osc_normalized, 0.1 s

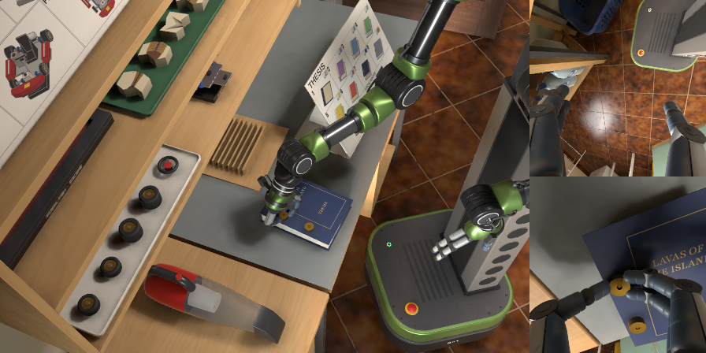R 573 6 48, -3 -2 -100, -82 -58 3, 15, tips 0 -17 128, 12 15 130, -12 16 130. L 137 222 73, 28 1 -96, -96 -3 -28, 126, tips 0 75 145, 12 -74 147, -12 -74 147. Base. Camera 670 799 1485, -4 -55 -84, -98 19 -8

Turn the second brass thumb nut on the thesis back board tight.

[-0.003, 0.000, 0.006, -0.008, 0.001, 0.214, 0.70, 0.000, -0.011, 0.000, 0.000, 0.010, 0.000, 0.000, 0.010, -0.001, 0.000, 0.000, 0.000, 0.000, 0.000, 0.000, -1.00, 0.000, 0.000, 0.000, 0.000, 0.000, 0.000, 0.000, 0.000, 0.000, 0.000, 0.000, 0.000]
